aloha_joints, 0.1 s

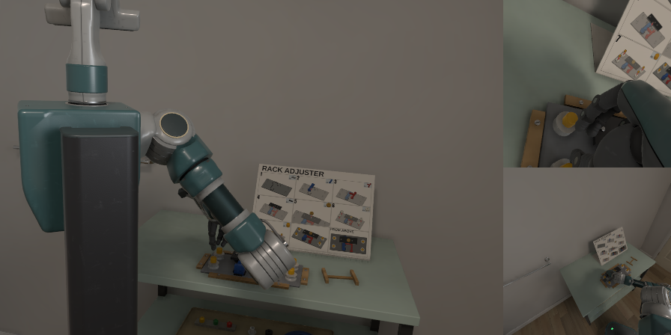R joints -40 28 26 135 7 -79 65, 287 -405 932, 10 3 -99, 51 -86 2, 20, tips 15 29 124, 24 63 126, 6 65 125, -10 41 66, -21 39 59. Torso joints 815. Base. Camera -828 109 1478, 85 -47 -23, -47 -88 7
[-0.691, 0.494, 0.459, 2.361, 0.119, -1.373, 1.126, 0.21, 0.015, 0.029, 0.124, 0.024, 0.063, 0.126, 0.006, 0.065, 0.125, -0.010, 0.041, 0.066, -0.021, 0.039, 0.059, 0.815, 0.000, 0.000, 0.000]

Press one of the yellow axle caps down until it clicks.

[-0.515, 0.533, 0.341, 2.269, -0.038, -1.535, 1.190, 0.13, 0.015, 0.032, 0.124, 0.024, 0.057, 0.126, 0.006, 0.061, 0.125, -0.010, 0.041, 0.066, -0.021, 0.039, 0.059, 0.814, 0.000, 0.000, 0.000]
